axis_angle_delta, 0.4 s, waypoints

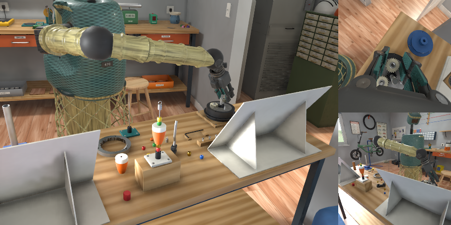R 653 390 107, -7 55 -84, 99 13 1, 37. Camera 1502 -578 613, -72 54 -44, 58 81 5

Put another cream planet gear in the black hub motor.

position: 0.0 0.0 -1.3; rotation: -0.72 -0.11 0.68 0.1; gripper: 2.7
